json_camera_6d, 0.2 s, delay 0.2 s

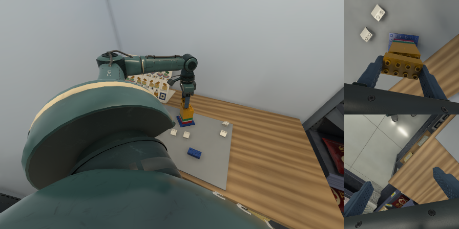R 326 144 117, 0 73 69, -50 -60 63, 110. L 71 -71 663, 0 73 68, -14 -68 72, 63. Base. Head 60 43. Camera 573, 0 -73 -69
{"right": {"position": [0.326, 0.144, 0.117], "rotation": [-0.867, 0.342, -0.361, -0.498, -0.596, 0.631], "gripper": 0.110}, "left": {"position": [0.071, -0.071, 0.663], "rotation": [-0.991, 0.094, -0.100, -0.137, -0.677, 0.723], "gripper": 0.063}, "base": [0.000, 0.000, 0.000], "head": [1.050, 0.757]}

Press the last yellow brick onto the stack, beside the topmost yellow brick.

{"right": {"position": [0.326, 0.144, 0.117], "rotation": [-0.867, 0.342, -0.362, -0.498, -0.596, 0.630], "gripper": 0.110}, "left": {"position": [0.102, -0.063, 0.688], "rotation": [-0.969, 0.174, -0.176, -0.247, -0.670, 0.700], "gripper": 0.053}, "base": [0.000, 0.000, 0.000], "head": [1.048, 0.757]}
